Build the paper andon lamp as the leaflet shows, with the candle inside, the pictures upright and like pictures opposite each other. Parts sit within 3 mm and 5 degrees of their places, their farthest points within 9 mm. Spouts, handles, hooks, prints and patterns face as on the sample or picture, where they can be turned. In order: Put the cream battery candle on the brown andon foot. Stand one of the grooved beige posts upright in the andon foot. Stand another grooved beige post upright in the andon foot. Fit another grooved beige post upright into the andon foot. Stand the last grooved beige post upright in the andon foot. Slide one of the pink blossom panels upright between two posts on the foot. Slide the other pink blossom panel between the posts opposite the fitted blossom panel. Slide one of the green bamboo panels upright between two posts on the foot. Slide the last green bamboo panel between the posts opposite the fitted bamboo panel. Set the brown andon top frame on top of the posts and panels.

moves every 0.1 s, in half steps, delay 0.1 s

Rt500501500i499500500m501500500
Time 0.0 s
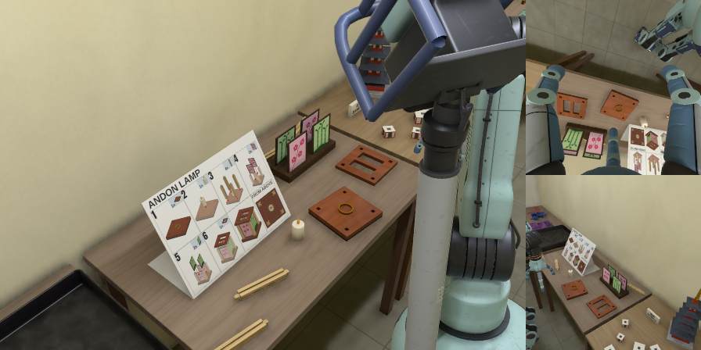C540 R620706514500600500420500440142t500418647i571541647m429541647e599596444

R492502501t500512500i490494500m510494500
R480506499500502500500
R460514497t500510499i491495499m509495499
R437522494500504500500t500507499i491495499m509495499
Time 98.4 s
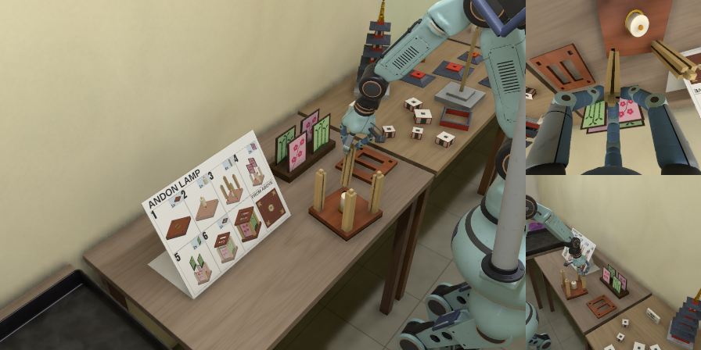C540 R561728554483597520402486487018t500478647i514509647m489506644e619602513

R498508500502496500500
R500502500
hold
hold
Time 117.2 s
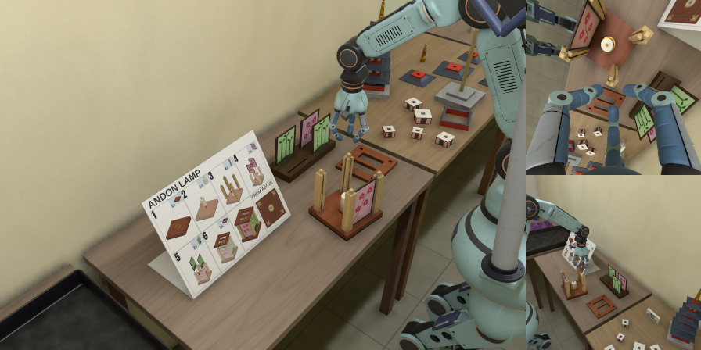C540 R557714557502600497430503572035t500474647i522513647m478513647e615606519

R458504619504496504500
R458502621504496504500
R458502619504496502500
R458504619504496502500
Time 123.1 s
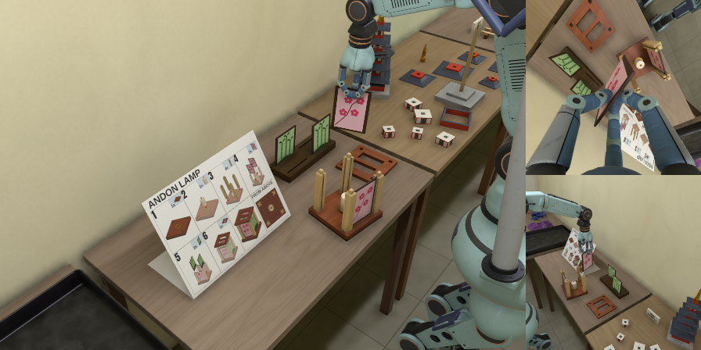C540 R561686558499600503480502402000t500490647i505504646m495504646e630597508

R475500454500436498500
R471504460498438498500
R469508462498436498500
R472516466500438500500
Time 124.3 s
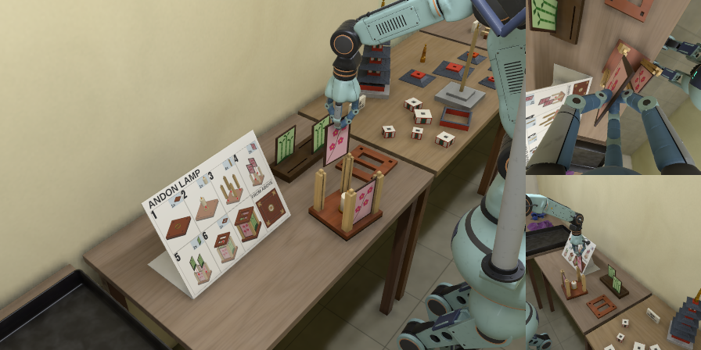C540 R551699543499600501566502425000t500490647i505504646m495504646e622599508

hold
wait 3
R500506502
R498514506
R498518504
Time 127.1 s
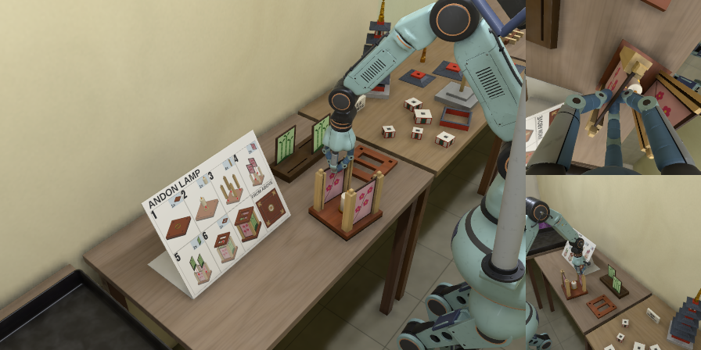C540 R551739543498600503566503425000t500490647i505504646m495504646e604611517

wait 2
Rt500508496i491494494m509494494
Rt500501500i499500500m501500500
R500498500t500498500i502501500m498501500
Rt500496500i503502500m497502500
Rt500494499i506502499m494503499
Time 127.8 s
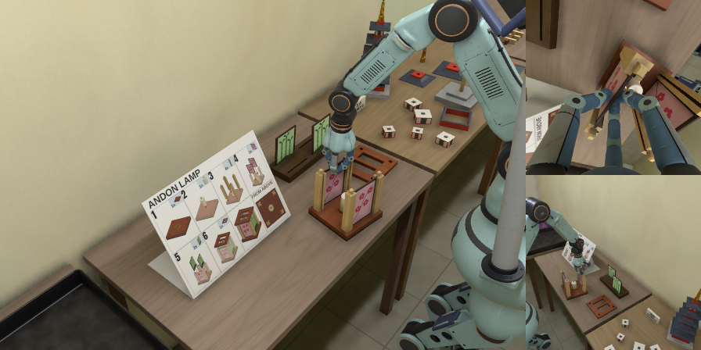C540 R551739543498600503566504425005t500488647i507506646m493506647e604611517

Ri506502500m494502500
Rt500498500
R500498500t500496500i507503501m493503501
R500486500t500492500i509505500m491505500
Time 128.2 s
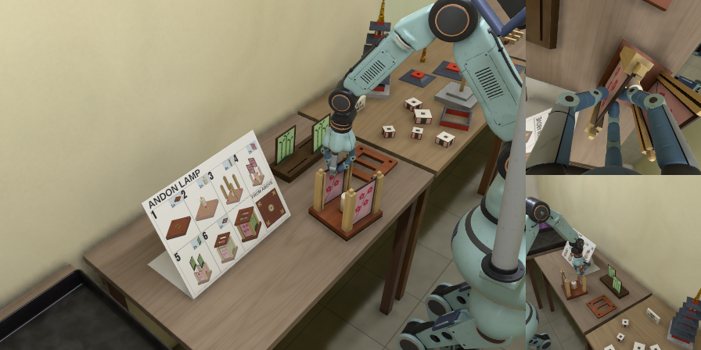C540 R551739543498600503566504425016t500483647i513508646m487508646e604611517

R500468500i508504500
R500440500500506500500
R500422504500516500500
R499436518498538500500
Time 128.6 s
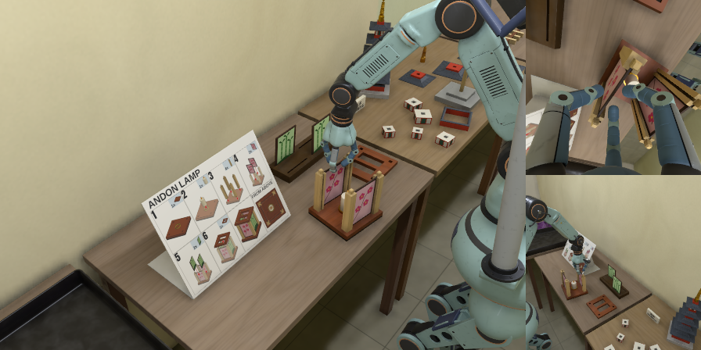C540 R551729543498600503563504422033t500475646i521512646m479513646e611606514

R497464536498556500500
R493484551498564500500
R494492557496568500500
R496498556498566500500
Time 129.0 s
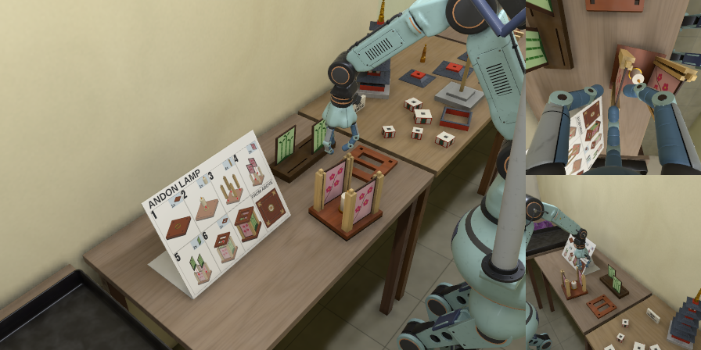C540 R550722552498600502525503403034t500475646i522512646m478513646e611607517

R496500556498566498500
R496500556498566498500
R494502557500566500500
R494502559500566500500
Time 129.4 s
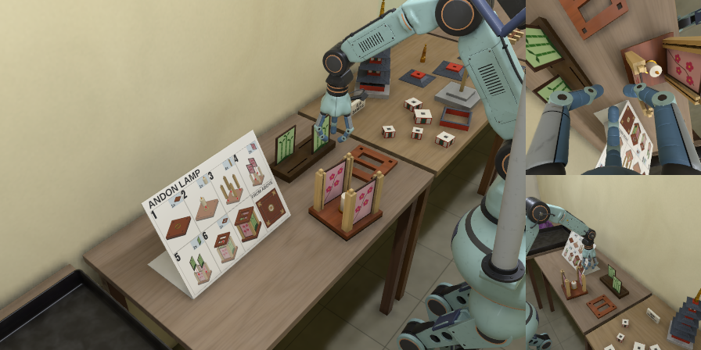C540 R549721564500600501474501403034t500475646i522512646m478513646e608611524

R496500556500564500500
R496500558500566500500
R494500557500566500500
R494500559500566498500
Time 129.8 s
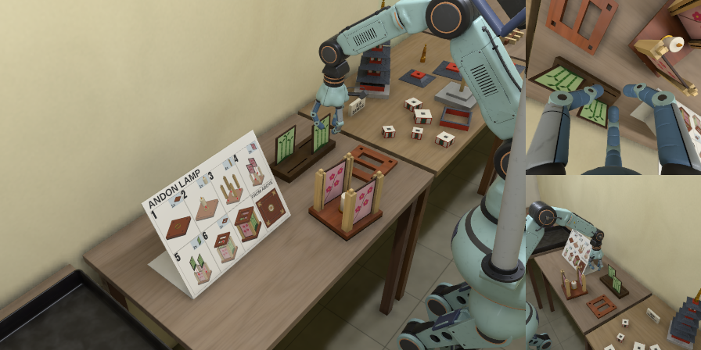C540 R548722577500600500431501428034t500475646i522512646m478513646e606616530

R496500558500566498500
R496500556500566500500
R496500556500566500500
R494500557500566498500
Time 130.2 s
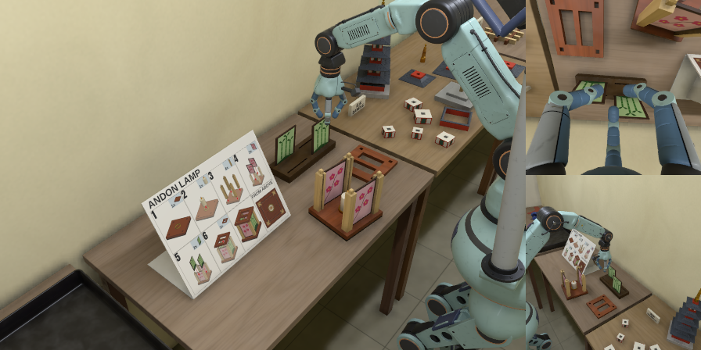C540 R547721590501600499404501471034t500475646i522512646m478513646e603623537

R494502559500566498500
R494504557500568498500
R496504556502568498500
R496510552502564498500
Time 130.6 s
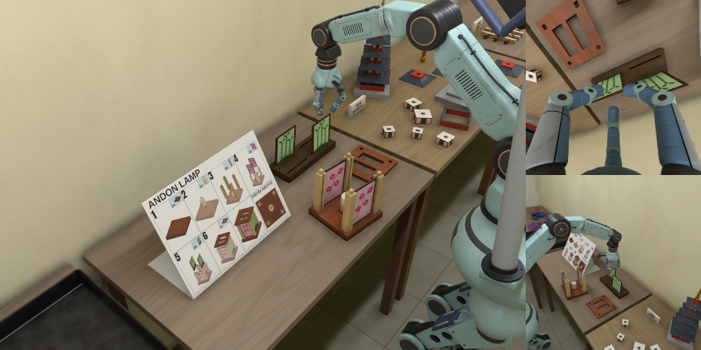C540 R546722602503600498403503522034t500475646i522512646m478513646e601632545

R495518544502562498500
R498536530502552498500
R499550514500536500500
R500542502500520500500
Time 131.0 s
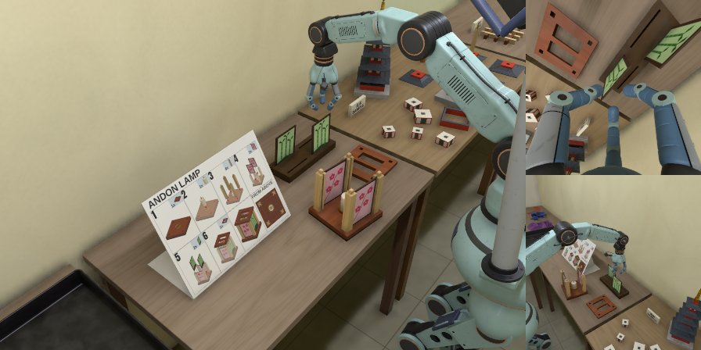C540 R546728611504600497420504560034t500475646i522512646m478513646e598641551

R500526500
R500512500
hold
hold
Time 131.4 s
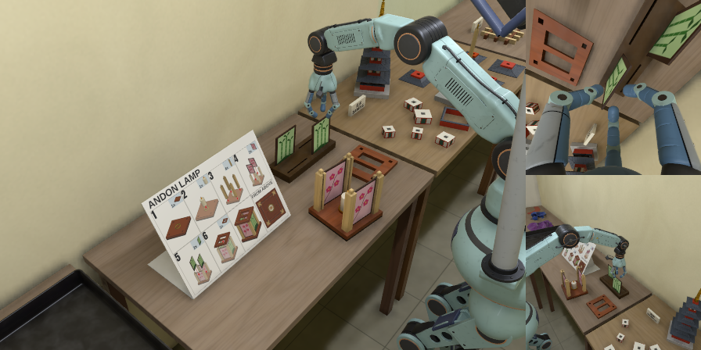C540 R546733611504600497424505564034t500475646i522512646m478513646e598642551

hold
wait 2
R498508500t500505500i496498500m504498500
R496520502
R496534504t500505500m504498500
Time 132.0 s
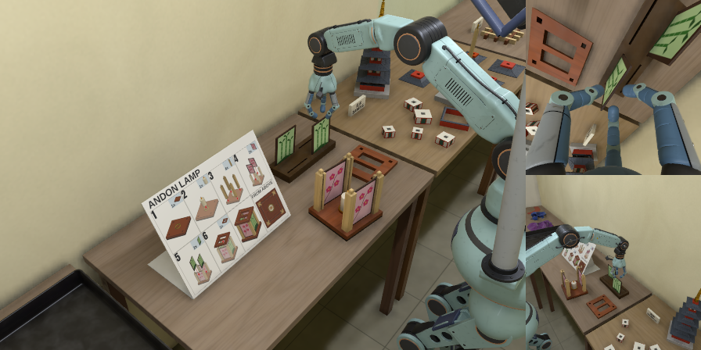C540 R545735611503600497424504564028t500479646i519511646m481512646e597644552

R498542502t500505500i496498500m504497500
R500536502t500505500i496498500m504497500
R500524500t500505500i496498500m504497500
R500510500t500505500i496498500m504498500
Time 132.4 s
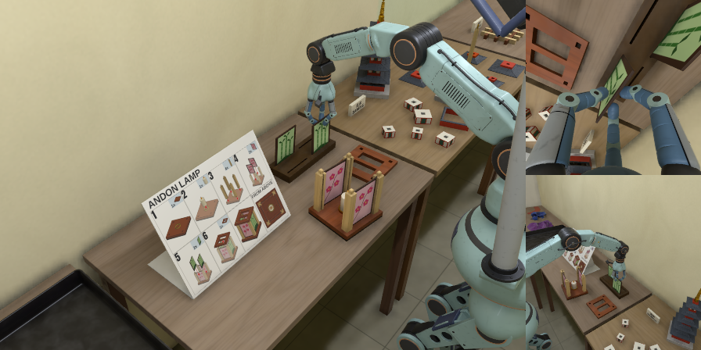C540 R545742611504600497424504564018t500484646i515509646m485509646e596647553

Rt500505500i496498500m504498500
Rt500505500i496498500m504498500
R500500500t500505500i496497500m504498500
Rt500499500i496497500m502498500
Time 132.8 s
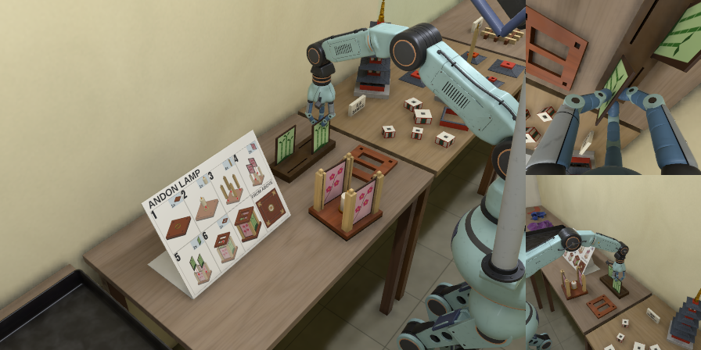C540 R545743611504600497424504564008t500490647i511507647m489507647e596647553

Rt500499500i496497500m499500500
Ri495496499
Ri495496500
Rt500505498i496497498m505497498
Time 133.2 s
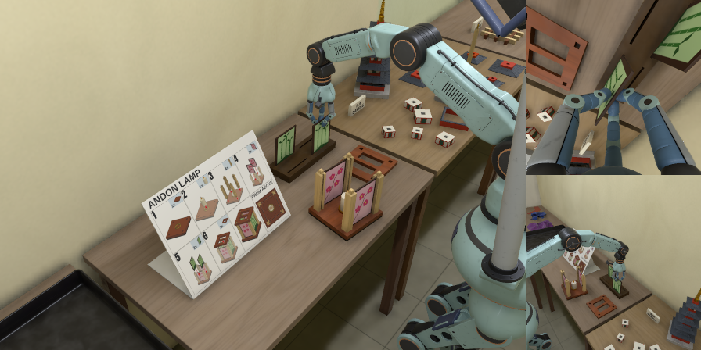C540 R545743611503600497424504564007t500488647i507505647m489507647e596647553

Rt500511494i490494493m513492493
Rt500516491i485490487m518489488
Rt500516491i485488487m516490489
R500498500m516490489
R500486500i486489489
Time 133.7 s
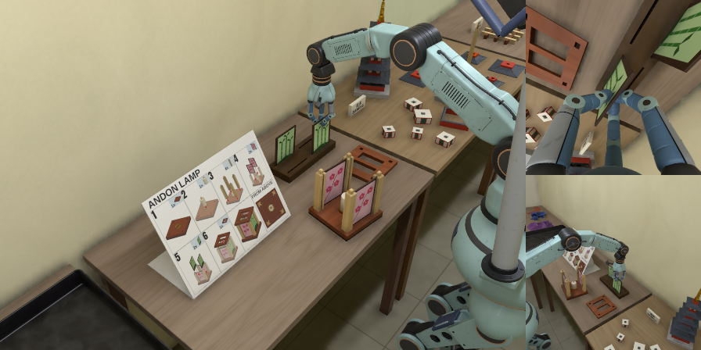C540 R545743611504600497424504564000t500490646i505504645m494505645e596647553

R498468500
R498440500500494502500
R500414502500488502500
R502392500500480500500i484489488
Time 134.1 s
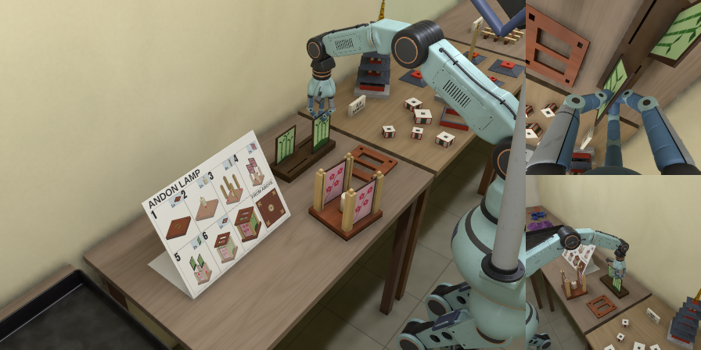C540 R545733611503600498422504562000t500490646i505504645m494505645e598642551

R502380496500474500500
R507382483500468500500
R518390467500464500500
R534412438500458500500
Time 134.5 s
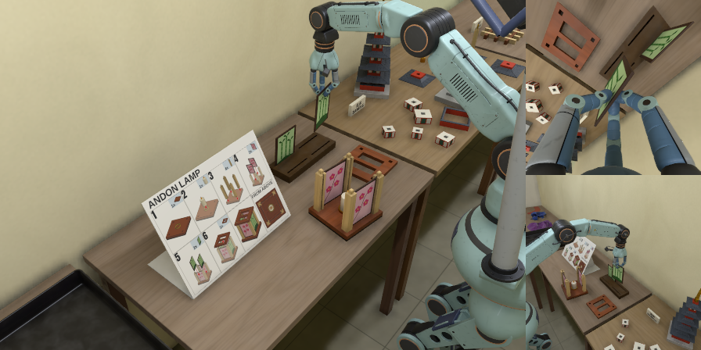C540 R546707609503600499410503544000t500490646i505504645m494505645e603630545

R548440410498456500500
R555466398498458500500
R557486394500458500500
R555498390500458500500
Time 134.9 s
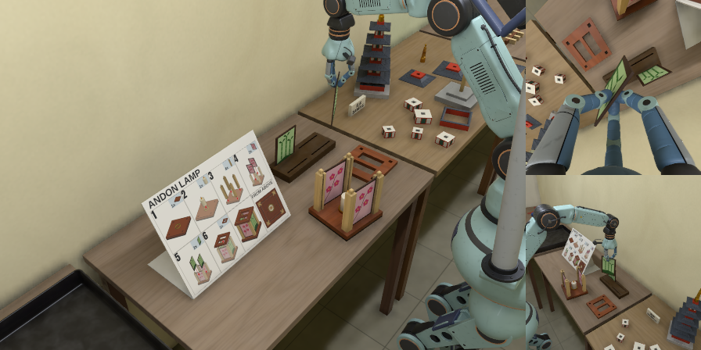C540 R556696589502600500401502512000t500490646i505504645m494505645e615609527

R552500388498456500500
R546500385498450498500
R538500383500444498500
R526500388500438500500
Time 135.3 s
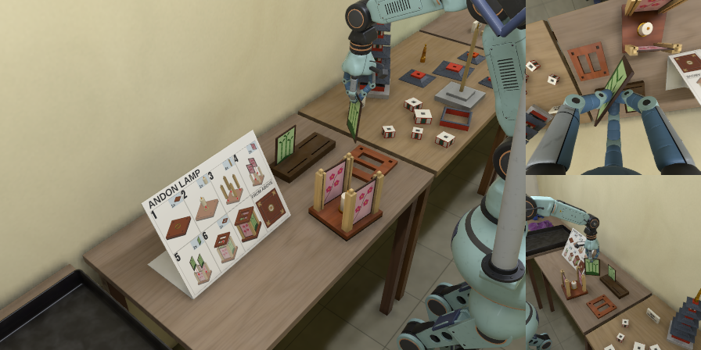C540 R567696564502600501403502476000t500490646i505504645m494505645e629598511

R515502397498438500500
R508506417498448498500
R504510440498462498500
R502514468498480500500
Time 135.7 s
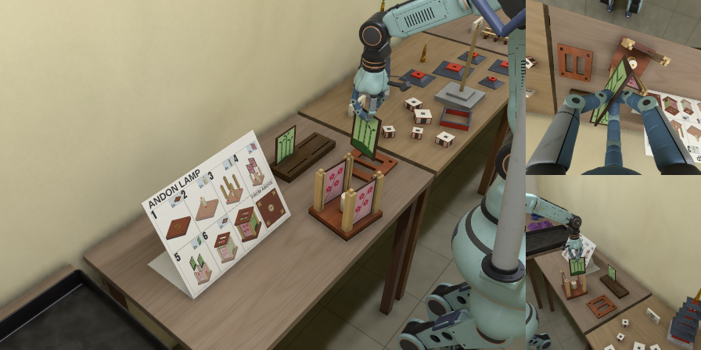C540 R571696544502600502421502438000t500490646i505504645m494505645e636594503

R499516492498494500500
R498512500
hold
R500500500
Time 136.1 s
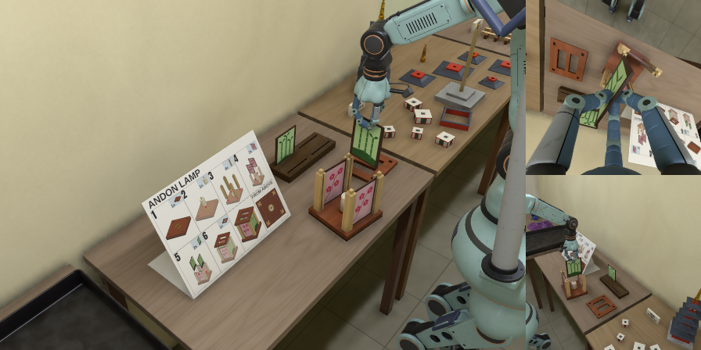C540 R570699541502600501425502434000t500490646i505504645m494505645e635595503

hold
hold
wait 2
R502504502
R504510504
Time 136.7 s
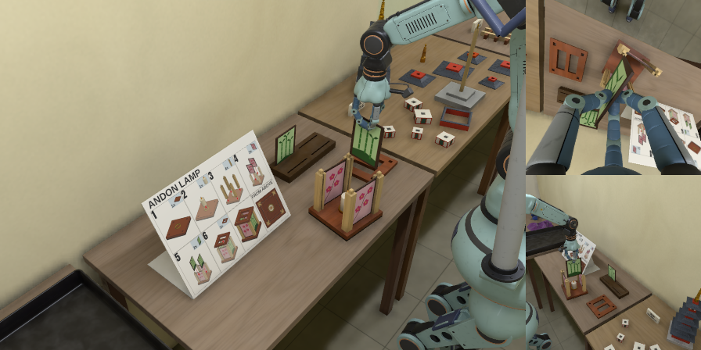C540 R571699542502600501425502434000t500490646i505504645m494505645e635595503

R504512504500502500500
R502514502
R500516500
R500514500
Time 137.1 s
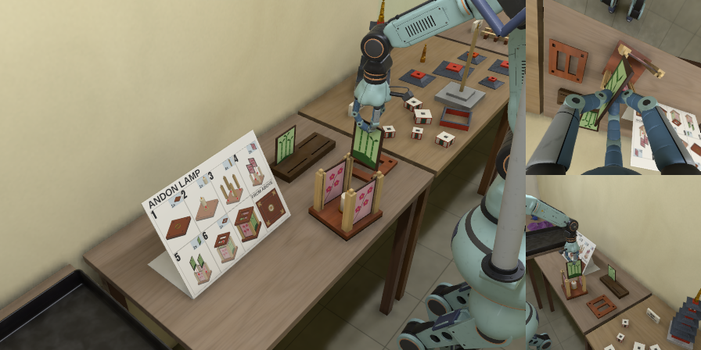C540 R571703542502600501424502435000t500490646i505504645m494505645e634595504

R500512500
R500512500
hold
R500502500
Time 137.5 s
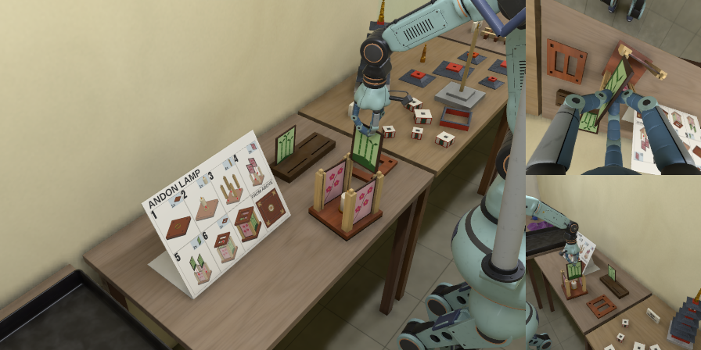C540 R571705542502600501424502435000t500490646i505504645m494505645e633595505

hold
hold
R500508500502500500500
R498518498
R498534496502500498500
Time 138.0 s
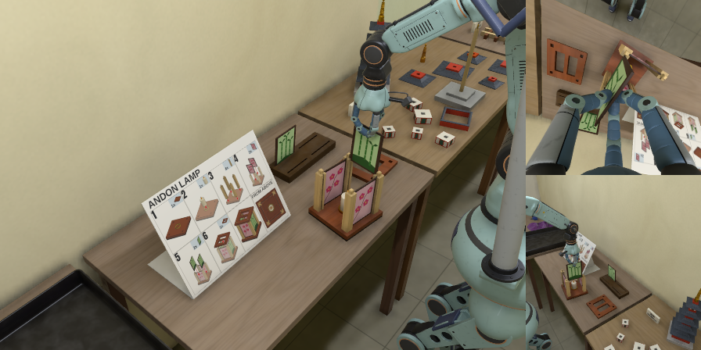C540 R571707542502600502424502435000t500490646i505504645m494505645e632596505

R498546496504500496500
R496556496
R498564498
R500568500
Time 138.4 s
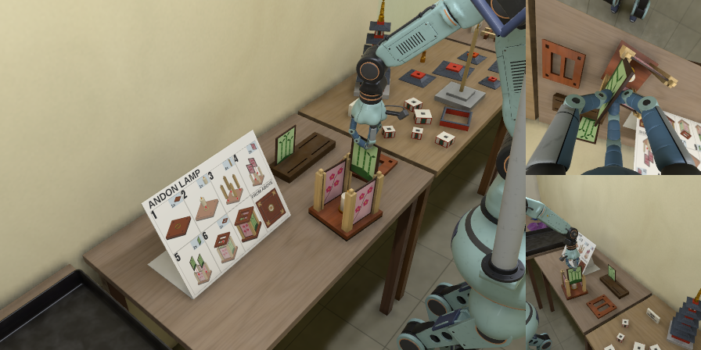C540 R571719541504600503425505435000t500490646i505504645m494505645e625598509

R500566500
R500564500
R500560500
R500548500
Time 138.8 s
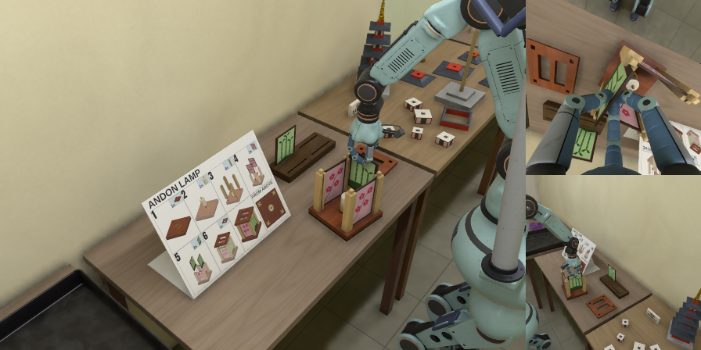C540 R570733541504600503425505435000t500490646i505504645m494505645e616603514

R502536500
R500522500
R500514500
R500508500
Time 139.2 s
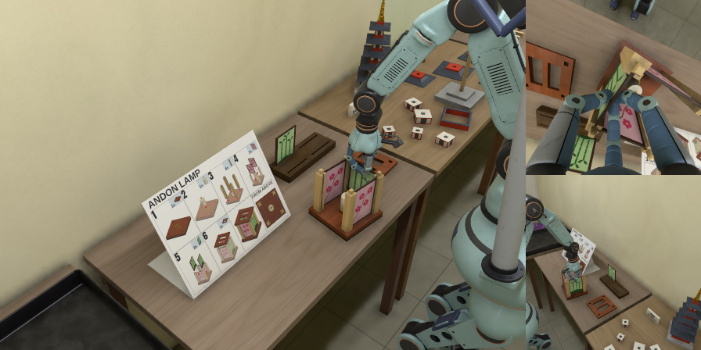C540 R571739541504600503425505435000t500490646i505504645m494505645e613606516

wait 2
R500500500t500508496i492494494m508495495
Rt500500501i499500500m501500500
R500500500t500498500i502501500m498501500
Rt500496500i503502500m496502500
Rt500496499i503501499
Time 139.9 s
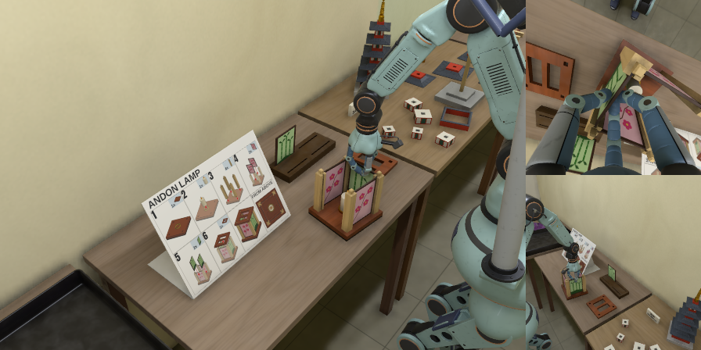C540 R571739541503600503425505435005t500488647i507506646m492506645e613606516

hold
R500498500t500496499i507503500m496502500
R500486500t500490500i512506501m490505501
R500470500i512506501m490505501
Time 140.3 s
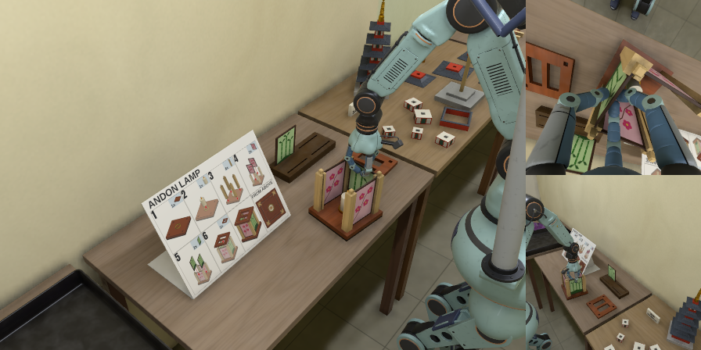C540 R571739541503600503425505435014t500483646i511508645m488508645e614605515

R500448500i508504501m492504502
R498426502500504500500
R485416513500520502500
R468416528500536502500m499500500
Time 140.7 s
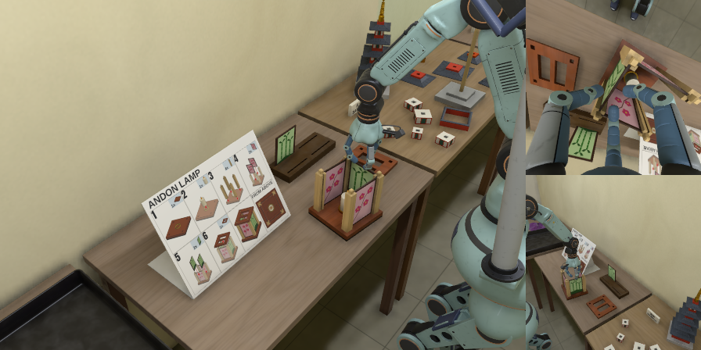C540 R570725542503600504422505437033t500475646i521513646m479512647e622600511

R445442552500546502500i501500500m499500500
R425472571500552504500
R413490582500556504500
R413496582500554504500
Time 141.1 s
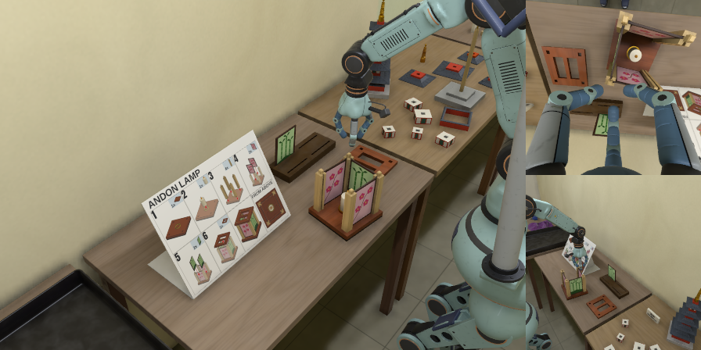C540 R557714554502600503405503469034t500475646i522513646m479512647e615605516

R417498578500552504500
R415500580502552504500
R413504580502552504500
R415506580500552506500
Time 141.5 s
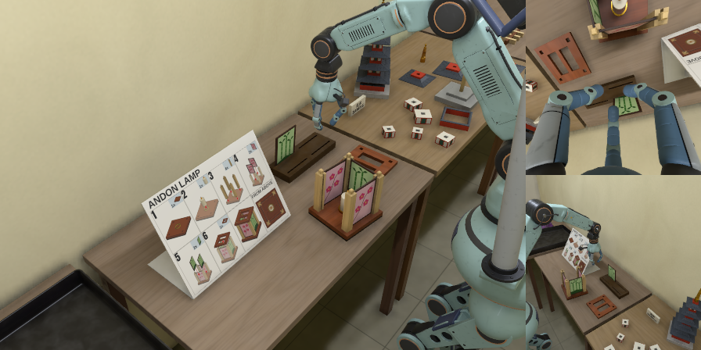C540 R538714572501600503400501509034t500475646i522513646m478513647e601618528

R417510580500552506500
R419520576500552506500
R430542565500550504500
R445562552500546504500
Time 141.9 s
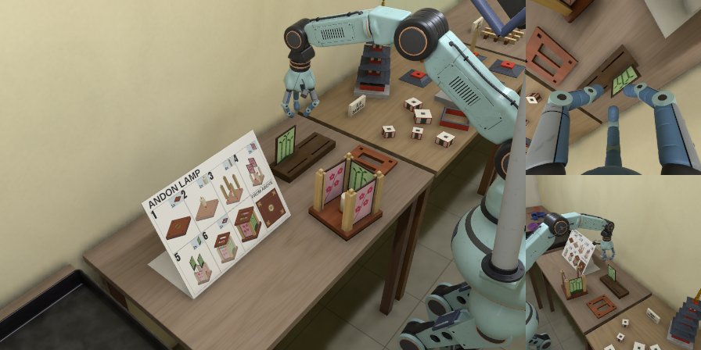C540 R520717589499600502412498548034t500475646i522513646m478513647e588641539

R470568528500532504500
R491562509502516504500
R500542500502506502500
R502526498
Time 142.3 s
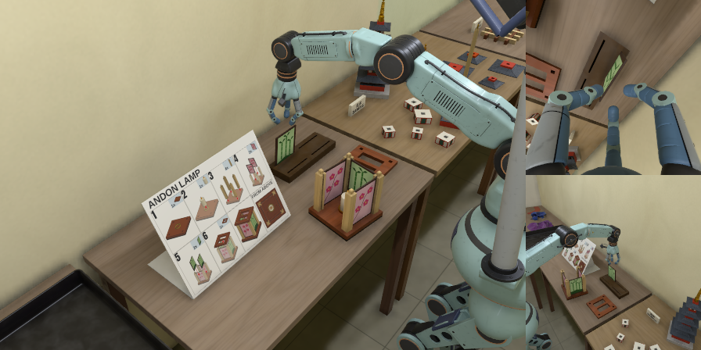C540 R515730594498600502424497565034t500475646i522513646m478513647e584651542

R500514500
hold
hold
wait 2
R500508500t500504500i496498500m505497500
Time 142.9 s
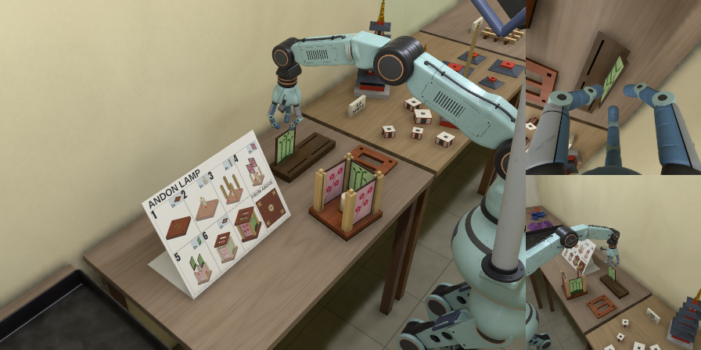C540 R515733594498600503424497565034t500475646i522513646m478513647e584651542

R500520500
R500534500t500504500i496498500m505497500
R500542500t500504500i496498500m505497499
R500534500t500504500i496498500m505497499
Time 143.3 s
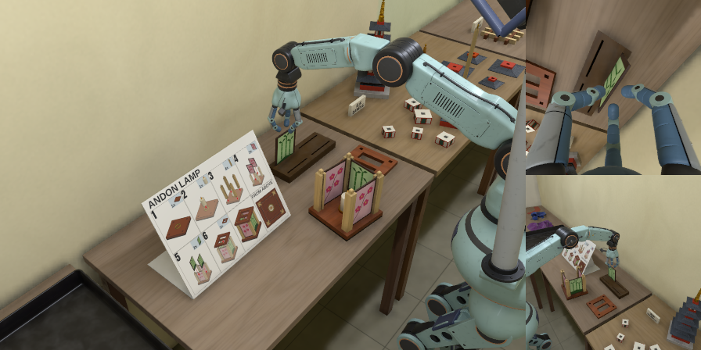C540 R515738594498600502424497565025t500479646i518511646m483510647e583654543

R500522500t500504500i496497500m504497500
R500510500t500504500i496497500m504498500
Rt500504500i496497500m504498500
Rt500504500i496498500m504498500
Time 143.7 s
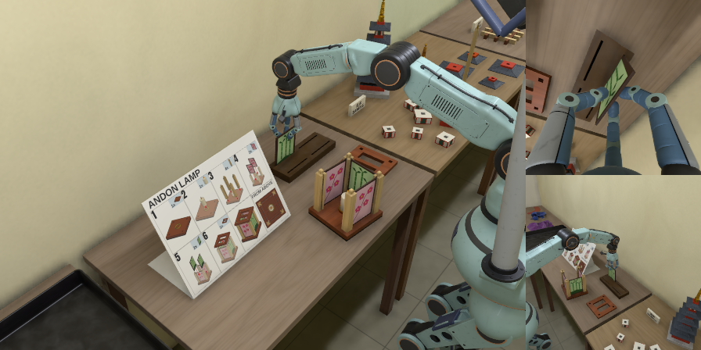C540 R515743594498600502424497565014t500484646i514508647m488507647e583656543

R500500500t500504500i496498500m504498500
Rt500504500i496498500m504498500
Rt500500501i496497500m504497500
Rt500499500i498498500m505496500
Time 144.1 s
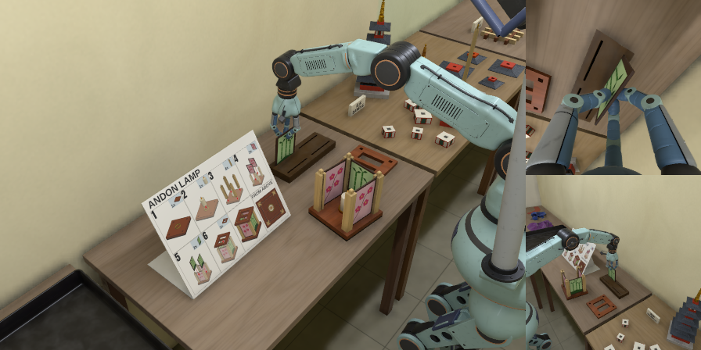C540 R515743594498600503424497565006t500488647i509506647m492505647e583655543

Rt500506497i494496496m506495496
Rt500513494i487493491m513492490
Rt500517491i482490487m517490486
Rt500515492
